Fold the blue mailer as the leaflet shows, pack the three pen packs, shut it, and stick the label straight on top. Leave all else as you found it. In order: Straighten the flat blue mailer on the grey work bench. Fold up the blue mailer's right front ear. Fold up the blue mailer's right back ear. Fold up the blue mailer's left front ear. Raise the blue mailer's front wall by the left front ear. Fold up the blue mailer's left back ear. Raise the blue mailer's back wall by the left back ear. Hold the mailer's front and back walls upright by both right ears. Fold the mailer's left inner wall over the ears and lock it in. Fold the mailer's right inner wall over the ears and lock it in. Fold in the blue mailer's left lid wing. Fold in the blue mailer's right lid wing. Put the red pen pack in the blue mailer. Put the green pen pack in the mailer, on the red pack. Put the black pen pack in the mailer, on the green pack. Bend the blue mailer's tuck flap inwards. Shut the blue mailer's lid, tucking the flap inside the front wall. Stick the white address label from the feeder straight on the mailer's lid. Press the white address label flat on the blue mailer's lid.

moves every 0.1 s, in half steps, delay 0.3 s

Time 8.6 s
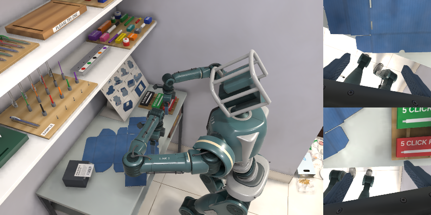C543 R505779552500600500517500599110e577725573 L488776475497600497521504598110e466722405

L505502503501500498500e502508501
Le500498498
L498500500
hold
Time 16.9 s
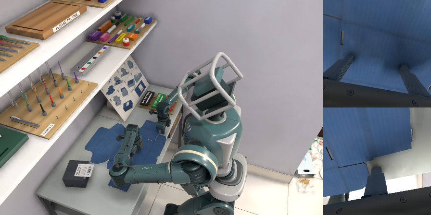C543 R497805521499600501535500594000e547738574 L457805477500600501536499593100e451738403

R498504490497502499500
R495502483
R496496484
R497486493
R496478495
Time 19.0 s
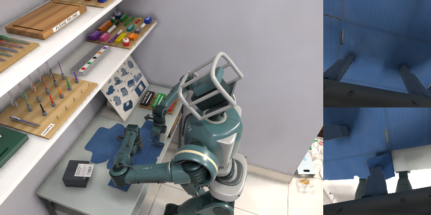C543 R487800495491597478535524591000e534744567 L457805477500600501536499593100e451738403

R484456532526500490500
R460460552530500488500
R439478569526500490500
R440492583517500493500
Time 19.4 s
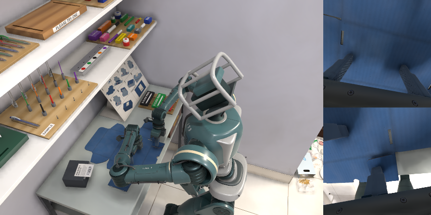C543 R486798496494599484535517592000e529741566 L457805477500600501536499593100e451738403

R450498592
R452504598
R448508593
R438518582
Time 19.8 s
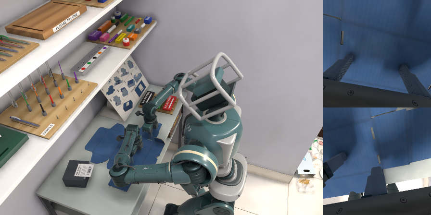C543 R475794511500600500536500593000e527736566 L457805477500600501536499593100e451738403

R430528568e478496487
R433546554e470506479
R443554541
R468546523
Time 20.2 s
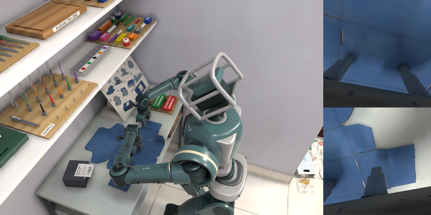C543 R464796530500600499536501593000e527735566 L457805477500600501536499593100e451738403

R487526505
R493512492
R492504486
R494498485
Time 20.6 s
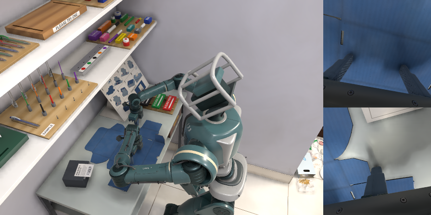C543 R454804537500600499536501593000e523738563 L457805477500600501536499593100e451738403

R497488493
R496478491
R495474487
R492470480
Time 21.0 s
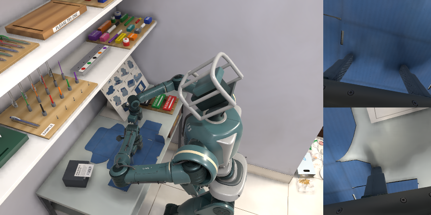C543 R454804536500600500536500593000e522737562 L457805477500600501536499593100e451738403

R489470472
R485472463
R483478455
R480488448
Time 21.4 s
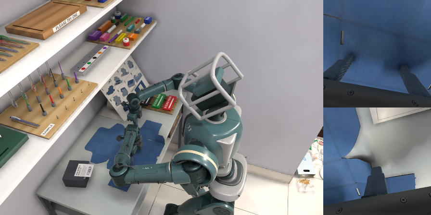C543 R453797534500600501537499593000e520735562 L457805477500600501536499593100e451738403

R479498446496498500500
R480502448485500506500
R480508448474500510500
R481520452469500510500e508522499
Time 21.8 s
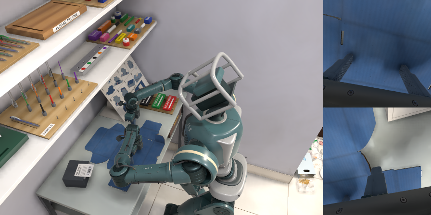C543 R450793525500600500536500593000e515734557 L457805477500600501536499593100e451738403

R481528456471500509500
R484538465481500507500
R489542478
R494528490
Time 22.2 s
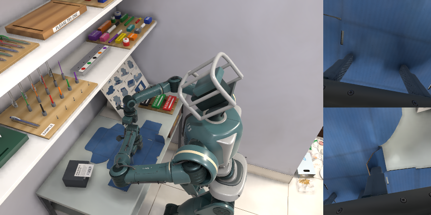C543 R446796515493598483535519592000e516739556 L457805477500600501536499593100e451738403

R499512496
R498504501
hold
hold
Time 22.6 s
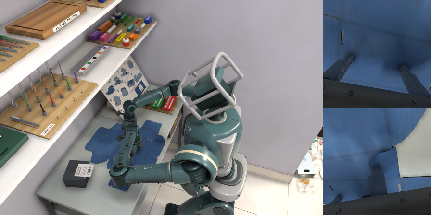C543 R444802510491597477535524591000e515742555 L457805477500600501536499593100e451738403

hold
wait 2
R497506503
R498506505
hold
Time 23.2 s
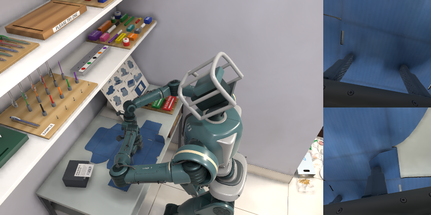C543 R444802510491597477535524591000e515742554 L457805477500600501536499593100e451738403

hold
hold
R507478506513500495500 L499500498
R521456505526500490500 L500478494499500498460
R544458485530500488500 L502462478500500500460
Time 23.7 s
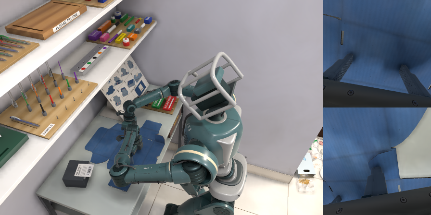C543 R444802511491597477535524591000e515742555 L457805477500600501536499593100e451738403

R562476467528500489540 L506460461501500502460
R552492467519500493540e490484495 L509472451e494476451
R528500478507500495540 L509480447498502501460
R515504483499500498540 L510484443497500499460
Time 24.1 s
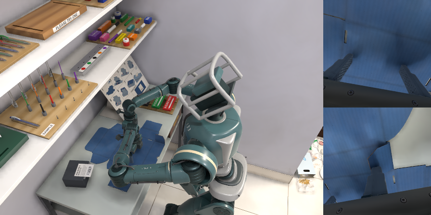C543 R452795508498600497536503593000e513737554 L457798473500600501535500593096e450735398

R513506484498500501540 L508484443499500498460
R513506484500500500540 L508486443500500500460
R513506484500500500540 L510490443500500500460
R512508482500500500540 L510496443500500500460
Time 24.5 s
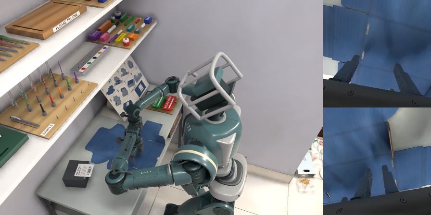C543 R457795504500600500536500593032e512736554 L459795463500600500536500593065e450731386

R512508482500500500540 L510502443499500498460
R511510483500500500537 L512504442497500499467
R509512486 L512504442
R509514486 L509504441
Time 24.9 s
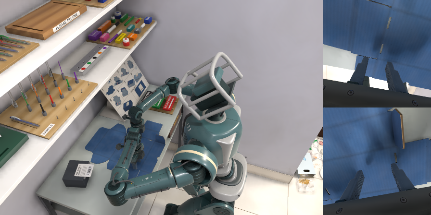C543 R460796500500600500536500593072e512737553 L461793449500600501536500593024e452730374

R509514486 L509504445500500500500
R508516486497500499500 L507504467
R506516487
R504518488
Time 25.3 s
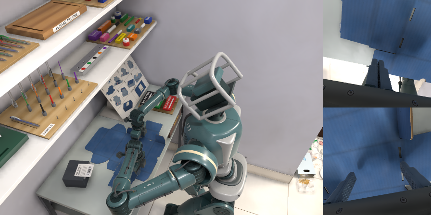C543 R462799497500600500536500593100e511739552 L463794436500600500536500593000e457729362

R504518488 L500500500
R503520492
R501520497
R500522500
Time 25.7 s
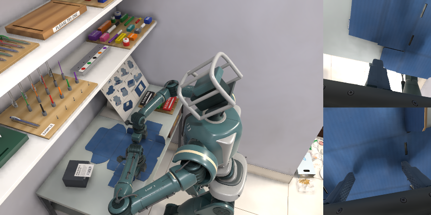C543 R463803494500600499536501593100e511741551 L464794435500600500536500593000e457729360

R500526500
R500528500
hold
hold
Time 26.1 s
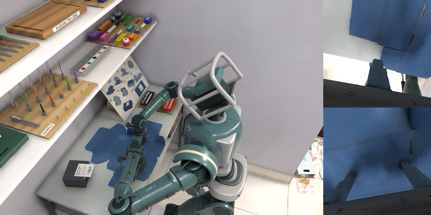C543 R463804494500600501536499593100e511742550 L464794435500600500536500593000e457729360

R500526500496500501500
hold
L496502501e498492501
hold
hold
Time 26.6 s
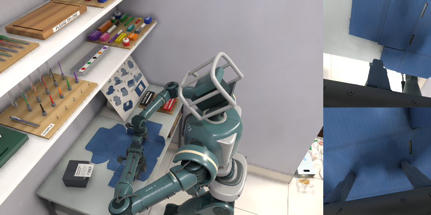C543 R463804494500600501536499593100e511742550 L464794435500600500536500593000e457729360

hold
L496540495500502500500
L495574491
L497566493
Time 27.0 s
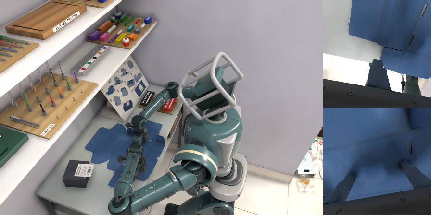C543 R463804494500600501536499593100e511742550 L464794435500600500536500593000e457728360

L499532498
hold
hold
L502504510
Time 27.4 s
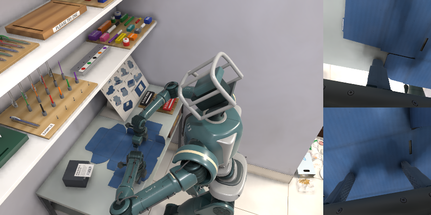C543 R463804494500600501536499593100e511742550 L464805433499600500537500593000e458734360

L504502516
L505496517
L502488510
L501476508
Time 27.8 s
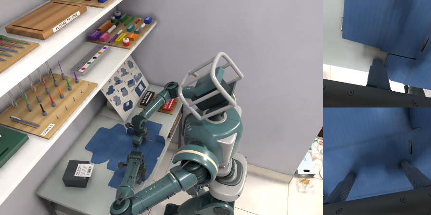C543 R463804494500600501536499593100e511742550 L464805435499600500537500593000e458734361

L503470514
L505468519
L508468527
L512470536
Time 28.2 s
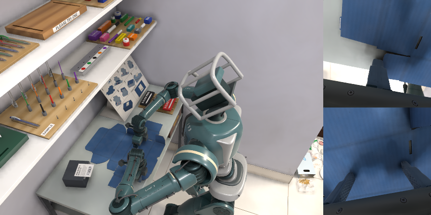C543 R463804494500600501536499593100e511742550 L465801436499600499536501593000e457733362

L515476544e482490537
L518486553
L520498557506500498500
L517502554515500494500
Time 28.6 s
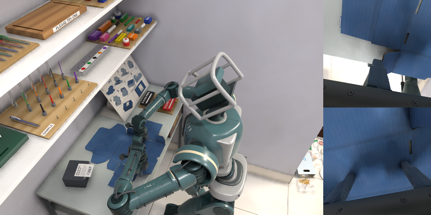C543 R463804494500600501536499593100e511742550 L467794442499600499537501593000e454730368

L516508552526500490500
L517518549532500488500
L516528545528500489500
L511538534517500493500
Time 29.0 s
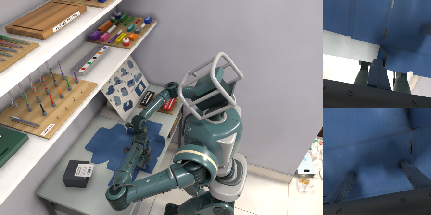C543 R463804494500600501536499593100e511742550 L471794452503600509537490593000e453733374

L507540523
L502528512
L500506504498500501532
L495474493492498512500
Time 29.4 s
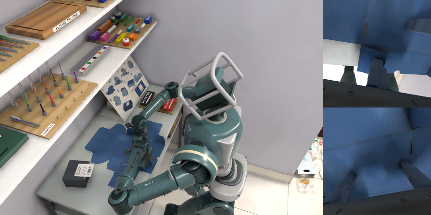C543 R463804494500600501536499593100e511742550 L474801460508597522536476590000e454739374

L492446484485498523500e483460524
L488434475484498530500e483452522
L487442466485496532500e487456516
L484478463492496533500
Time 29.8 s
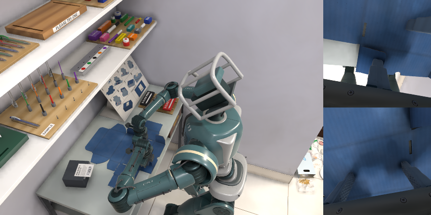C543 R463804494500600501536499593100e511742550 L473795458497599515537487592000e452736377

L482516464499498535500
L487540477507500534500
L493548494510500531500
L496532501507500519500
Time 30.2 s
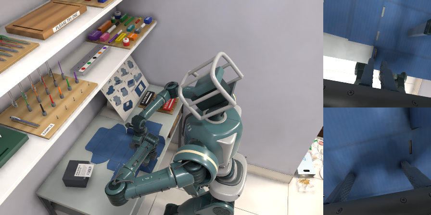C543 R463804494500600501536499593100e511742550 L470792450471595511536500593028e451731378

hold
hold
L498502501
L498502501500500500495
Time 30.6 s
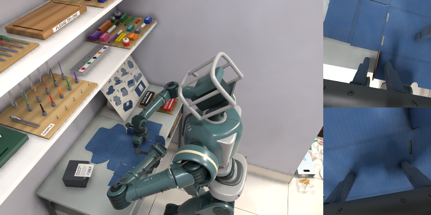C543 R463804494500600501536499593100e511742550 L470797450461591516537500593032e452737378

hold
hold
L498502501500500500495
hold
L498502501499500498495
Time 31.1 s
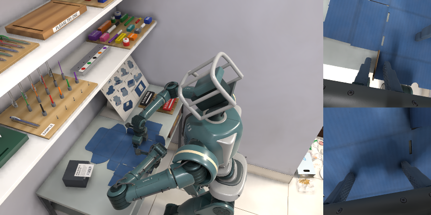C543 R463804494500600501536499593100e511742550 L470797450460590516537500593027e452737378

hold
L496502501500500500495
hold
L498502501500500500497
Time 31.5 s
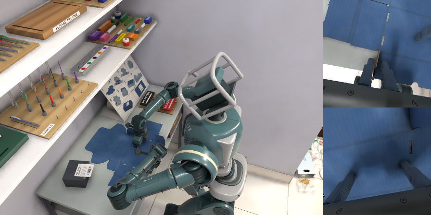C543 R463804494500600501536499593100e511742550 L470797450461591516537500593017e452737378

hold
L498500501500500500497
hold
hold
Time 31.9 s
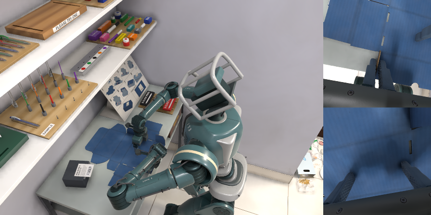C543 R463804494500600501536499593100e511742550 L470797450460590516537500593008e452737378

L497502499498500501497
hold
L497502497497500497500
L493498498492498486504
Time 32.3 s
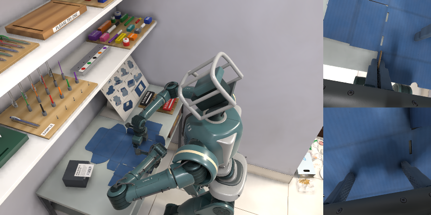C543 R463804494500600501536499593100e511742550 L470797451461590517537499593003e452737378

L489496500487498473500
L487494501485500467500e494470496
L487494501485500467500
L486496501485498467500
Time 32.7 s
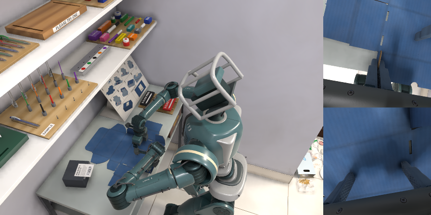C543 R463804494500600501536499593100e511742550 L469796451473596511537499593003e452735377

L486496501485498467500
L486496501485500467500
L484496504485500467500
L484496504485500467500
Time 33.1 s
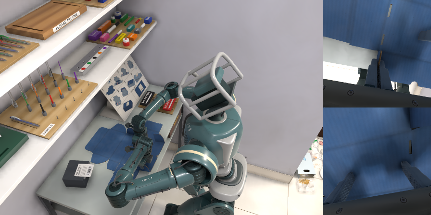C543 R463804494500600501537499593100e511742549 L467795452494600503537499593003e451731377

L484498504485498467500
L484498504485498467500
L484500504486500465500
L484500504487500466500
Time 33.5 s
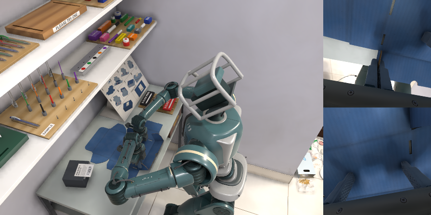C543 R463804494500600501537499593100e511742549 L464794453521597492537500593003e451732381

L484502504487500471500
L480508508491500482500
L474516510
L468522510
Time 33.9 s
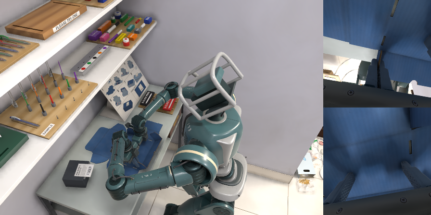C543 R463804494500600501537499593100e511742549 L462794453541590484537499593003e450734388

L468528510501498504504
L469532510
L473534508
L477536507
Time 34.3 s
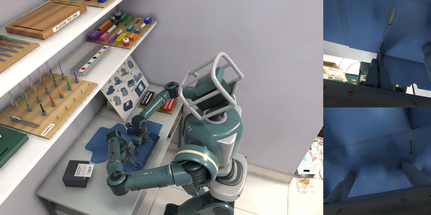C543 R463804494499600501537499593100e511742549 L458796455545587483537499593003e450736393

L483536505
L488528502
Le499496498
hold
